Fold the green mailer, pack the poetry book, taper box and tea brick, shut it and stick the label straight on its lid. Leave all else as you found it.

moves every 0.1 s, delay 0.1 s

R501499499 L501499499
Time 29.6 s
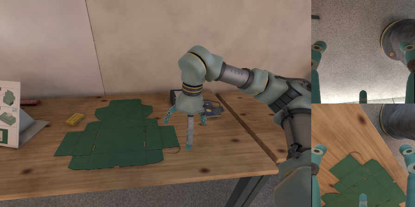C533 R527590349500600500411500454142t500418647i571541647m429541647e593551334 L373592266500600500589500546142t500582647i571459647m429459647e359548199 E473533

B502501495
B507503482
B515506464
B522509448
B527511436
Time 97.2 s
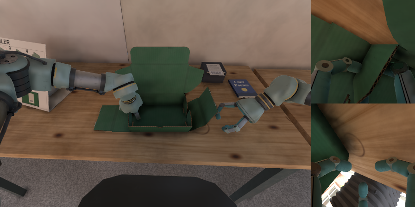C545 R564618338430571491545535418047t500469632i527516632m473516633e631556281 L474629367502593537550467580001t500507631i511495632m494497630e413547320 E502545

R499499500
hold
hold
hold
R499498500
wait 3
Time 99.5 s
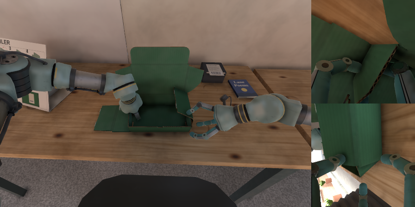C545 R536613337424560524542574446076t500454645i540523646m461523646e632559279 L474629367501593537550467580001t500507631i511495632m494497630e413547321 E502545

hold
Rt500500501
R498500501t500507497i497498498m504498498
R497500506502499499500t500508494i490494489m510494489
R495500511504499498500i494496493m505497494
R494501515507500498500t500507494i496497494m503498494
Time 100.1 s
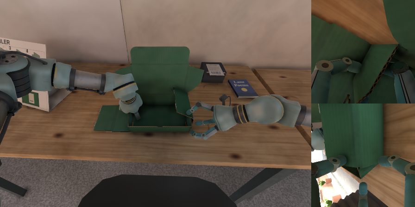C545 R535612338424559525541575448062t500458642i533519640m468519640e632559279 L474629367502593537550467580001t500507631i511495632m494497630e413547321 E502545

R493502515508500498500t500506495i498499497m502499497
R492504515507499496500i498499497
R491506515504498493500t500504501i495497499m506497499
R490509514502497488500t500501504
R489512512501497484500
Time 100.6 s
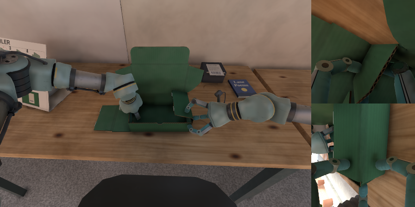C545 R532613344426560530546578457051t500465637i528516636m471517637e629559284 L474629367501593537550467580001t500507631i511495632m494497630e413547321 E502545

R490511508502499482500t500501502m502499500
R492507506503501482500t500505498i498499497m502498498
R493504504505502482500t500505496i498498497
R493503504505502483500
R494502505m505498499
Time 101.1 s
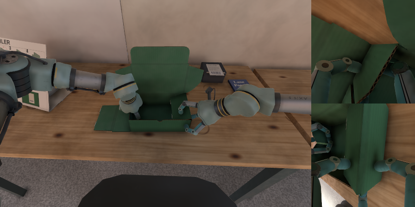C545 R530617346442575533564566461050t500466638i526516634m471516635e622553293 L474629367501593538550467580001t500507631i511495632m494497630e413547321 E502545

R496501506502501494500
Rt500501500i499496499m504499499
R498501504t500500501i499497500m502500500
Rt500499501i500497500
Rm501500500
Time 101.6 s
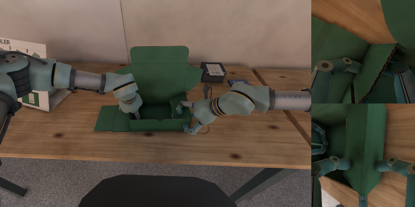C545 R529617347448578535568563462051t500466637i528518634m471517635e619551296 L474629368501593538550467580001t500507631i511495632m494497630e413547321 E502545

Ri501498500
Rt500499500
R498502503500500498500t500503499i496494498m505497499
R499503503500501497500m505497499
R499505502501502495500e493496507
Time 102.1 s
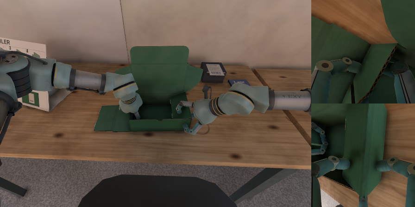C545 R529617348449578535569562462053t500465637i528518634m470517635e619551296 L474629367501593538550467580001t500507631i511495632m494497630e413547321 E502545

R498506501501505493500i496495499
R498508500501506492500m506499499
R499508499501507491500
R500509498501507491500
R501510498502508491500
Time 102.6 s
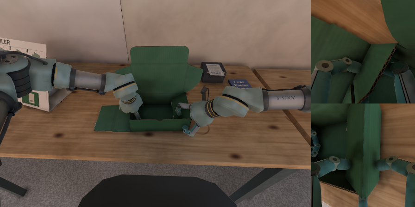C545 R529619347459582540572556458049t500466637i528514634m472516635e616549299 L474629367501593538550467580001t500507631i511495632m494498630e413547321 E502545

R502510497502508491500i496499499m503500500
R503510497501507492500
R504508497501506492500t500505497i495499497m504498498
R504507496501506493500t500506495m504497497
R504507496501505494500i496498497m505497497
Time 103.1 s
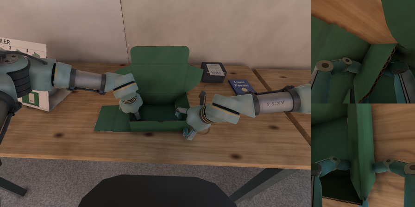C545 R530623345473585545573549453043t500468636i523513632m474516634e611550303 L474629367501593538550467580001t500507631i511495632m494498630e414547320 E502545

R504506496t500506495i496498498m505497498
R504506495t500506496i496498499
R505505495t500507496i496498499m504498499
Rt500508496i496497498
R504503497m506496496
